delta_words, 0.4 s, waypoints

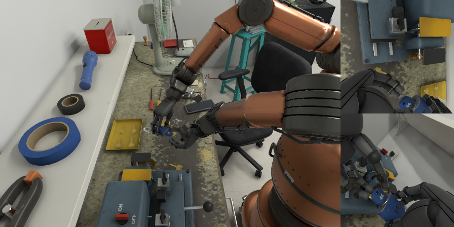R -64 580 576, -15 96 -24, -68 -28 -68, 38, tips 6 24 106, 21 73 107, 2 76 110, -8 34 56. L -31 576 535, -78 23 59, -3 -94 33, 28, tips 13 -19 104, 19 -60 105, 5 -60 105, -8 -34 55. Camera 768, -4 66 75, 100 7 0

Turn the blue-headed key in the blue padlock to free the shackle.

R right 10 up 13 near 8 tipaway 1 ccw 6 tipleft 1 close 15t504522494i499492500m500488499r500500500 L right 27 up 12 near 28 cw 4 open 1t500500500i500499500m500500500r500500500
